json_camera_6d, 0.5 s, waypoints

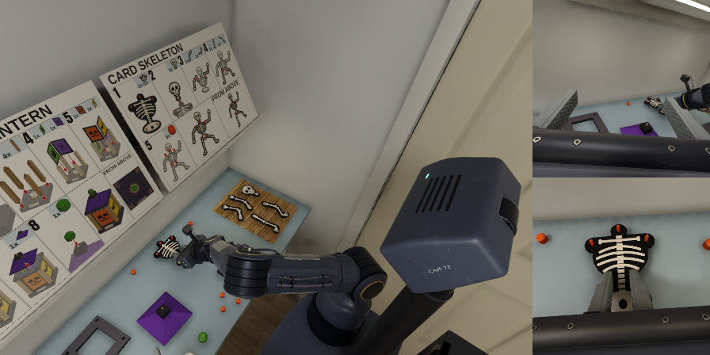R -308 265 1157, -70 20 68, 47 -60 66, 21. L -291 409 697, -52 -59 62, 85 -36 38, 110. Base. Camera 1053, 10 -70 -70
{"right": {"position": [-0.308, 0.265, 1.157], "rotation": [-0.538, -0.778, -0.325, 0.465, -0.595, 0.655], "gripper": 0.021}, "left": {"position": [-0.291, 0.409, 0.697], "rotation": [0.006, -0.726, -0.687, 0.853, -0.355, 0.382], "gripper": 0.110}, "base": [0.000, 0.000, 0.000]}

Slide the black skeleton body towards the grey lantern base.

{"right": {"position": [-0.277, 0.286, 1.150], "rotation": [-0.576, -0.716, -0.393, 0.330, -0.644, 0.690], "gripper": 0.000}, "left": {"position": [-0.291, 0.409, 0.697], "rotation": [0.007, -0.727, -0.687, 0.853, -0.354, 0.383], "gripper": 0.110}, "base": [0.000, 0.000, 0.000]}
